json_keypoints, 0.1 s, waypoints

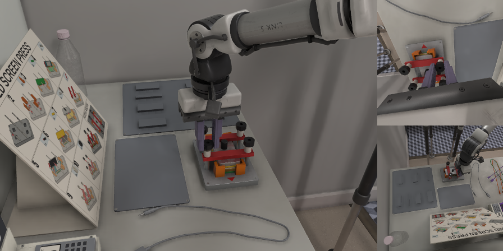R 634 142 835, 0 0 -100, 94 33 0, 21. Base. Camera 619 706 1268, 8 -82 -57, -100 -10 0
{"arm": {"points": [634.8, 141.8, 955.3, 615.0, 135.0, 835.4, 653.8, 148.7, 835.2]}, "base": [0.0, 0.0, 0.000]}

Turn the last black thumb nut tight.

{"arm": {"points": [634.5, 141.8, 954.6, 618.8, 144.4, 834.7, 649.6, 139.8, 834.6]}}
